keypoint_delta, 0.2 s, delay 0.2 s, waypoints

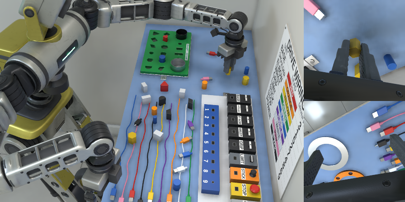R -119 818 522, 0 100 0, 36 0 93, 110. L 301 903 1133, 0 100 0, 80 0 60, 17. Base. Camera 1800, 0 69 72, 100 0 0

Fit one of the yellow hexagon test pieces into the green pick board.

R499500500 L424460539490500484510500516 B500500500
